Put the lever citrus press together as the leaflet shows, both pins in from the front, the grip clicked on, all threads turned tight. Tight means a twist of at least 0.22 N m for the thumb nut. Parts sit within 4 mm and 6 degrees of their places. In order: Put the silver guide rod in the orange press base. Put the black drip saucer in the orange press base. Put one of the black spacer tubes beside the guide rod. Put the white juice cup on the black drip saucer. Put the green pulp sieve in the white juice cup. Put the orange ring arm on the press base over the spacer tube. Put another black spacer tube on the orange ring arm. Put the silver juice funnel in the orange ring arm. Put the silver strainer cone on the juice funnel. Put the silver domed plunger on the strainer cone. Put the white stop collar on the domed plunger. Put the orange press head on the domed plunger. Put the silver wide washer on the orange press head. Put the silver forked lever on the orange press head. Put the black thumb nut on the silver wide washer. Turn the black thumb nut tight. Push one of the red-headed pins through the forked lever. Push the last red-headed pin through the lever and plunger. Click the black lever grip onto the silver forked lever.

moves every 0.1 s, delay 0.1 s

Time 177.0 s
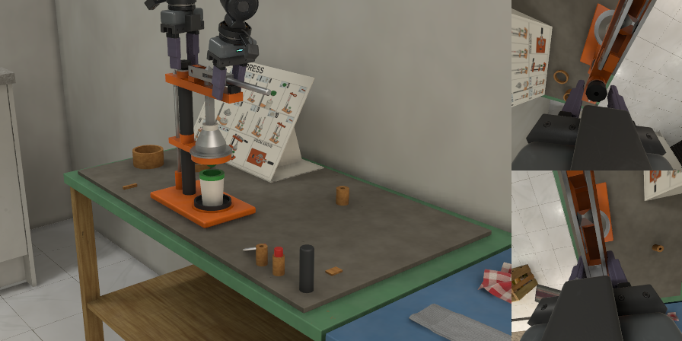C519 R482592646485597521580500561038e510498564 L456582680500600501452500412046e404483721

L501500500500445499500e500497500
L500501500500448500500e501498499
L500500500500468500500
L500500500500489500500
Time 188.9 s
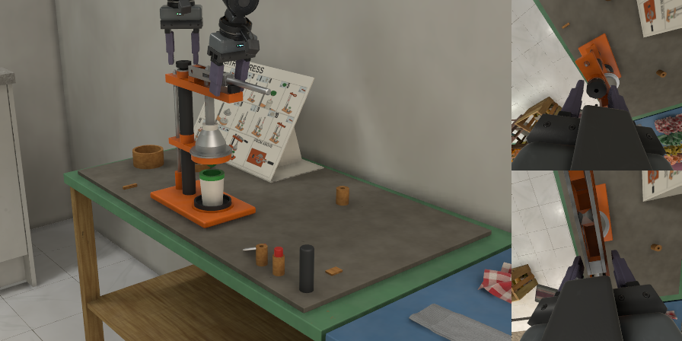C519 R483588645485597521580499561054e511497564 L456579680500600500600500501047e407464712

R498463481498503502500 L483471518
R486473467496507504500 L469485532e460497528
R478495459498514505500 L460497540e450512538
R478519459503521505500 L458501542e447513534
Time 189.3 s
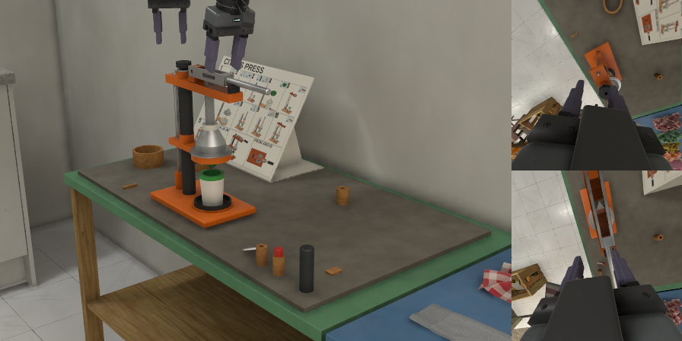C519 R480574635483597520584503554054e511490554 L446569690500600500600500501047e395458719

R483537465509526503500 L460502539e449515527
R492546475513528500500 L465501535e455515520
R501550482514528497500 L474501527e467510512
R507551487513528494500 L484501518
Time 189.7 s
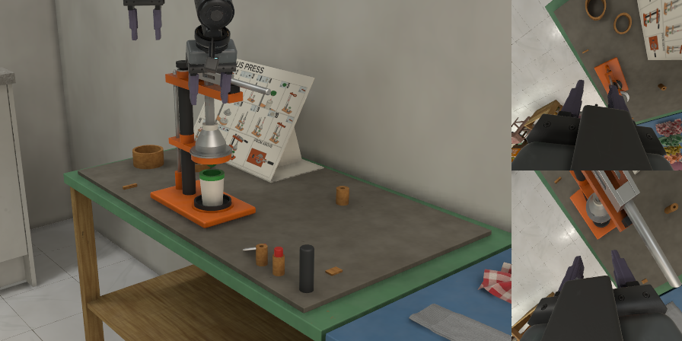C519 R474591621492592539598501517054e507501531 L430569707500600500600500501047e372465732

R512551488511528492500e482531476 L491501510
R516551488508528491500e486532490
R520552487505528491500e489537504
R521554487502530492500e491542517
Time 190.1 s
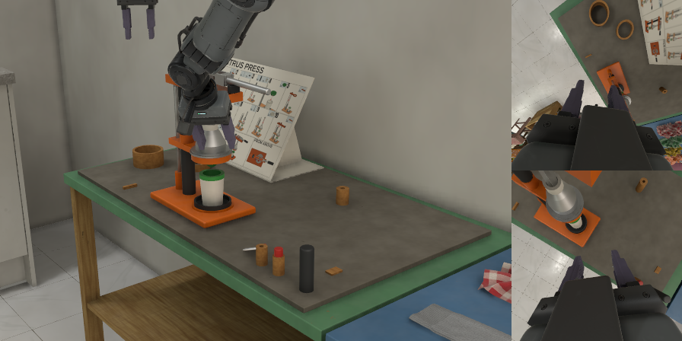C519 R480613616522585548596490474054e499515520 L426570710500600500600500501047e366466734

R522555486498532495500
R522552487494532499500
R521545488493530504500
R517535489493526508500
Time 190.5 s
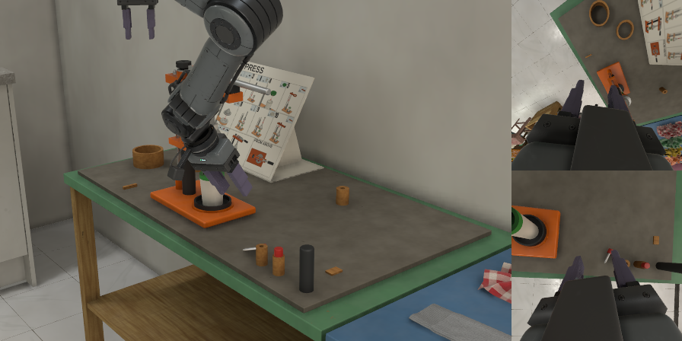C519 R490639609545586524570483430054e493536529 L426570711500600501600500501047e366466734

R514527489492523511500
R512522489493522516500e482526508
R511520488494522521500e487521513
R510516487495521525500e493514517
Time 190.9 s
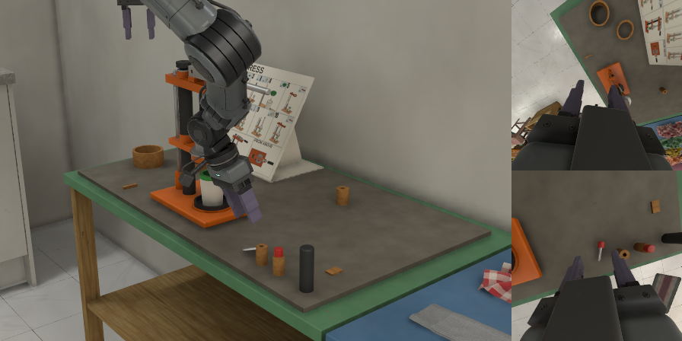C519 R495649605531595504549488413054e487545531 L426570711500600501600500501047e366466734

R508511489496519528500e500507519
R510507495498515525500 L500500500
R516505505500510519500
R517504510501506512500
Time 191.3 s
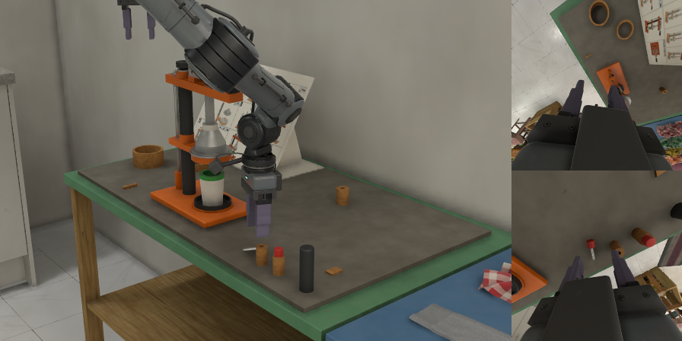C519 R500653601494600496527498404054e486549539 L427570710500600500600500501047e366466734

R513502510
R508501506500500501500
R505501504
R504501503
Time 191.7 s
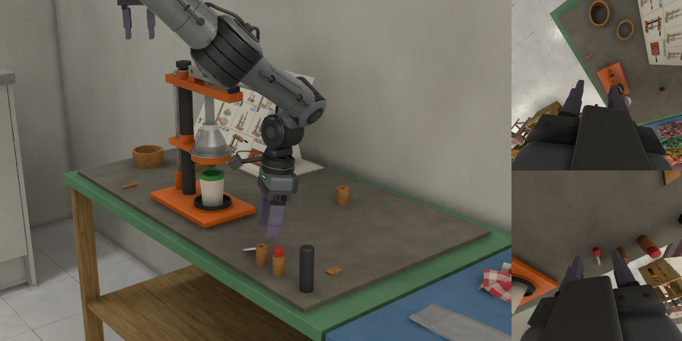C519 R505654605486599497524501403054e488549548 L426570710500600500600500501047e366466734

R502501501
hold
hold
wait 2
R499507500500500500480
